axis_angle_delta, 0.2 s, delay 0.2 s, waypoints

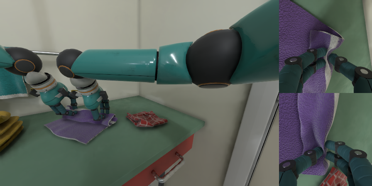R 601 35 904, 52 -16 -84, 80 -24 55, 2, tips 0 -12 145, 12 7 148, -12 6 148. L 652 172 911, 52 -18 -83, 79 -26 55, 2, tips 0 14 146, 12 -5 147, -12 -6 147. Base. Head -14 14. Camera 199 -23 1088, 94 -24 -24, -24 -97 0

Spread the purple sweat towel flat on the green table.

right position: 0.8 -0.2 0.0; rotation: 0.07 -1.00 -0.06 0.3; gripper: 0.0; thumb: 0.0 1.1 -0.4; index: 0.0 -1.1 -0.5; middle: 0.0 -1.1 -0.5
left position: 0.8 -0.2 -0.1; rotation: 0.18 -0.96 -0.20 0.1; gripper: 0.0; thumb: 0.0 -1.2 -0.5; index: 0.0 0.9 -0.4; middle: 0.0 1.0 -0.4
base: -0.8 -0.3 0.6
head: 0.4 0.2
